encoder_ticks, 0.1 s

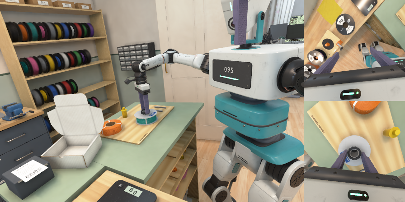R joints 120 75 -119 109 -83 87 28, 404 -394 938, 0 0 -100, 7 -100 0, 57. L joints -5 144 41 81 -34 115 -151, 326 295 1307, 0 0 -100, 0 -100 0, 128. Torso joints 342. Base. Camera 649 545 1330, -28 -90 -33, -93 34 -12
3415,2899,689,3286,1106,3042,2363,57,1987,3689,2509,2974,1664,3358,326,128,342,0,0,2048

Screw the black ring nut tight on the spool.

3422,2898,672,3287,1104,3032,2698,48,1986,3690,2510,2973,1664,3358,326,128,342,0,0,2048
